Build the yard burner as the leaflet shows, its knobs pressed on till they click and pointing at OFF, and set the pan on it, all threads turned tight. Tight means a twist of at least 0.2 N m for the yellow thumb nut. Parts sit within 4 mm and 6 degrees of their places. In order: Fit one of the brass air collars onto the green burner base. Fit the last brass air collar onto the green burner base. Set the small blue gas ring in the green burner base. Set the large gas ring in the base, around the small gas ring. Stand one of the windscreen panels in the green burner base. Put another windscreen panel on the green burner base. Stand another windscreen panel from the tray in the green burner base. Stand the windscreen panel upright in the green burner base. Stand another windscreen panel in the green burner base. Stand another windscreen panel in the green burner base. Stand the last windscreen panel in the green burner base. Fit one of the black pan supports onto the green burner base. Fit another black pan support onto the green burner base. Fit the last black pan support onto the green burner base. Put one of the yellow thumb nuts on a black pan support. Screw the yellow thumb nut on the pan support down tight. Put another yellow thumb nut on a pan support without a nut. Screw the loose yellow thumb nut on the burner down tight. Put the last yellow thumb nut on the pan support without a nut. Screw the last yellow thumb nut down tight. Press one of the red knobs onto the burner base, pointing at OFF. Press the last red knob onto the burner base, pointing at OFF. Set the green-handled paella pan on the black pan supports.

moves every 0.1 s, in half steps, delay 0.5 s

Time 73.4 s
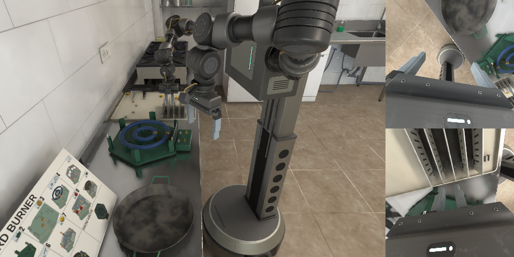C532 R463668587500600500600500497023e473564633 L507602411500600500438500578110e553517373

R531504529
R523504520
R517502513
R511500509
R506500505
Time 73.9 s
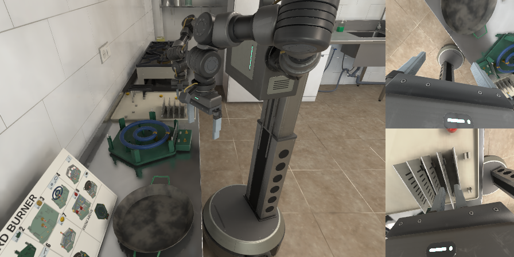C532 R479670609500600499600500499023e496566655 L508602411500600500438500578110e553517373

R505500504
hold
R502500501
hold
hold
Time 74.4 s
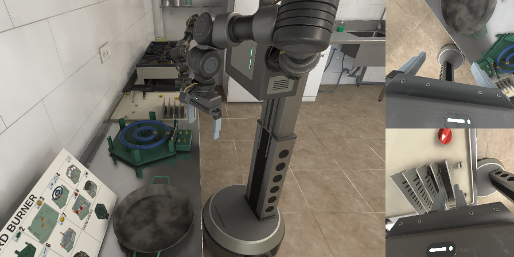C532 R483671613500600499600500499023e503566659 L507602411500600500438500578110e553517373

R503516512502498501500
R506534525
R506552522501498498500
R503558512
R500552503500498500500
R500538500
R500520500
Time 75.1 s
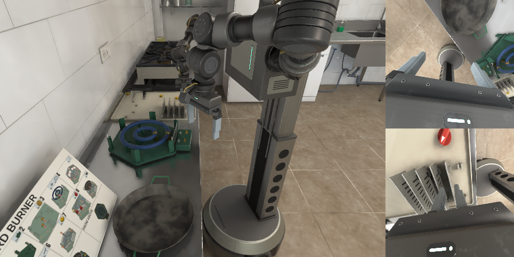C532 R484672614500600500600500499023e504566660 L507602411500600500438500578110e553517373

hold
hold
R500498500500500500478
hold
hold
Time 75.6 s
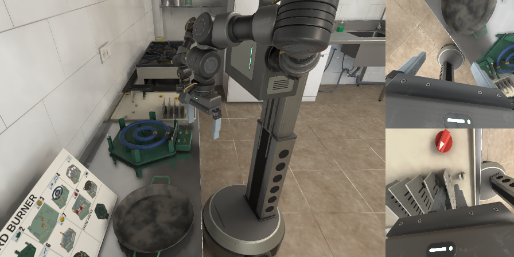C532 R485684617500600500600500501023e501570657 L507602411500600500438500578110e553517373

hold
R500500500
hold
hold
hold
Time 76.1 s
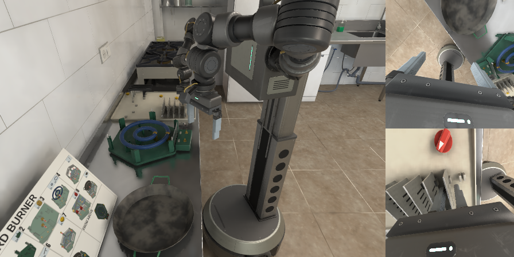C532 R485685617500600500600500501017e501571657 L507602411500600500438500578110e553517373

R500478500
R500454500
R501424498
R500408497
R491406483500496500500
R478420463500488500500
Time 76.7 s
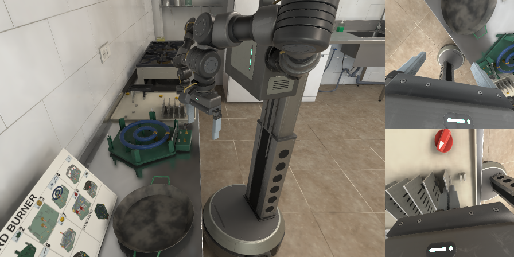C532 R485685617500600500600500501003e501571657 L507602411500600500438500578110e553517373

R458444430500472500500
R439466402501456498500
R430482385501446498500
R426488380500442500500e376496402
R430490381500438500500e388492396
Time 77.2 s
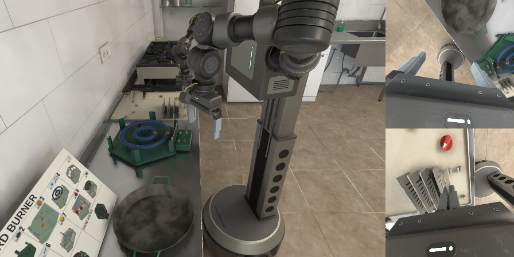C532 R484666615499600500600501503003e508565662 L508602411500600500438500578110e553517373

R431490383499434502500e402492391
R437492391497432500500e420492398
R441492399497434500500
R451494417500450500500
R460494434500468500500
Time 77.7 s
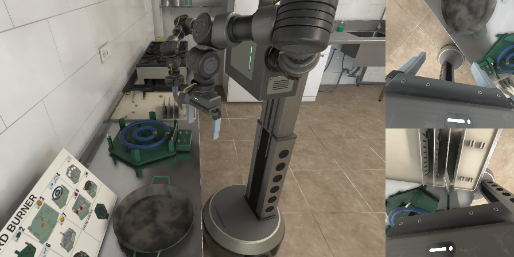C532 R469659591500600501591500541003e485564646 L507602411500600500438500578110e553517373

R471496452499484502500
R480496467
R487498480
R491498485
R493498490
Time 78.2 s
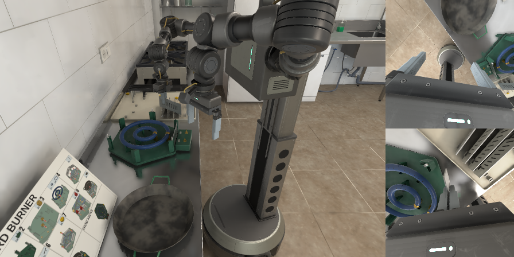C532 R455657566500600501560500580003e466562621 L507602411500600500438500578110e553517373

R496498492
R498498493
hold
hold
R500500500
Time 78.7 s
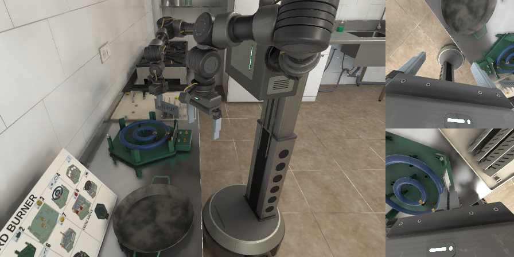C532 R451657559499600500556501583003e462562613 L507602411500600500438500578110e553517373

hold
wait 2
R503500500
R504502498502500501500
R504506498503500502500
R502506497505500504500
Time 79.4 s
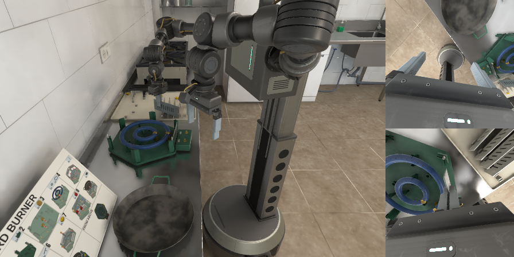C532 R450657558499600500556501583003e461562612 L507602411500600500438500578110e553517373

R502506497504502505500
R504506498504502505500
R506508499504500505500
R503508500504500505500
R503508500
R501510498
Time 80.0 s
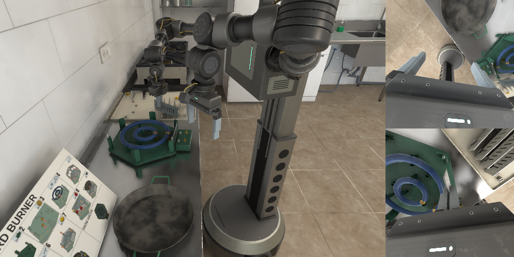C532 R451658558498600502556500583003e460563610 L507602411500600500438500578110e553517373

R501510498
R500510500
R500512503
R500516503
R499516502
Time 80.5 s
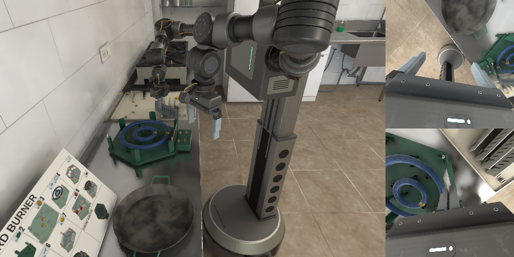C532 R451660558493600504557500582003e460564608 L507602411500600500438500578110e553517373

R498494499502500501500
hold
hold
hold
hold
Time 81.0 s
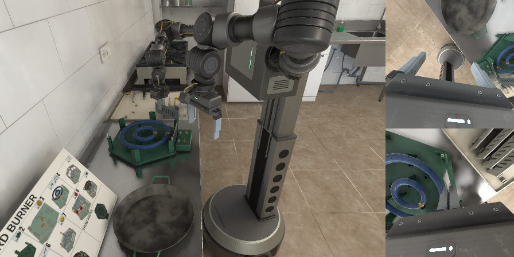C532 R452662557495600503557500582003e460566609 L507602411500600500438500578110e553517373

hold
R500490503502500501500
R502482501
R500478500
R501484498e498480499
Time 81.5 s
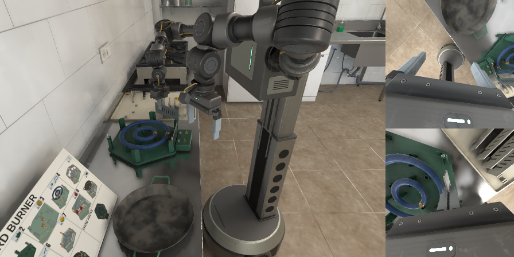C532 R451661557494600504557500582003e460565608 L507602411500600500438500578110e553517373

R500488500e496474495
R500492500e498476496
R500494503e500488500
Re500494500
hold
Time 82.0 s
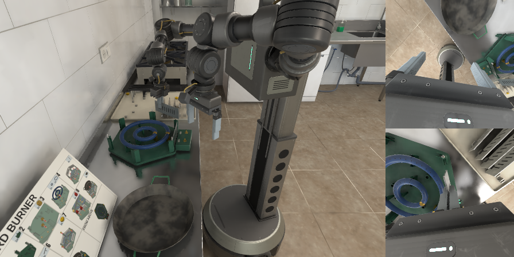C532 R451658557493600505557500582003e460564608 L507602411500600500438500578110e553517373

hold
hold
hold
hold
R500502500
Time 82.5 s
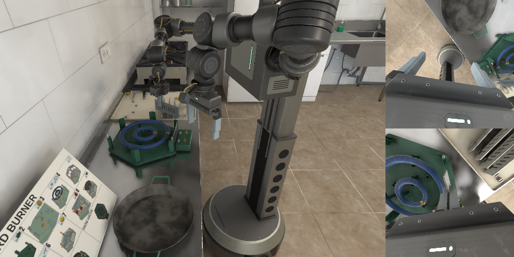C532 R451657558493600505557500582003e459560607 L507602411500600500438500578110e553517373

R501506498
R501510498
R503512500
R502512501
R500512500
R500510500
R500512500
R501512498
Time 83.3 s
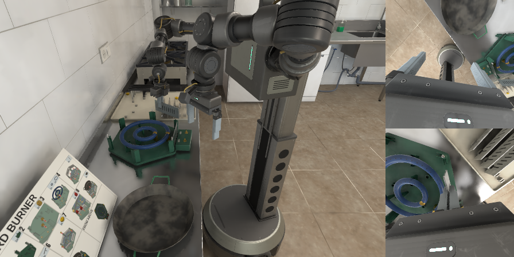C532 R451658557493600505557500582003e459560607 L507602411500600500438500578110e553517373

R501512498
R500512500
R499512502
R500512503
R500498500500500500500
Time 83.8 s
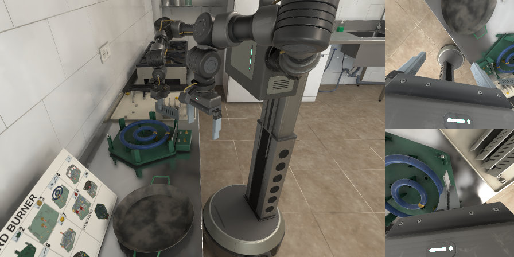C532 R451661558493600505557500582003e459562607 L507602411500600500438500578110e553517373

R500496500502500501500
hold
hold
hold
hold
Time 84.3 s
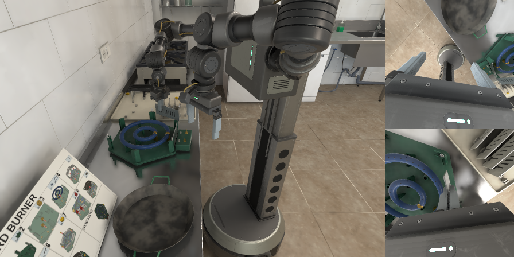C532 R452663557495600503557500582003e459564607 L507602411500600500438500578110e553517373

R502514501502500501500
R502532501
R502550501
R500560503502500504500
R499562502
R502556501
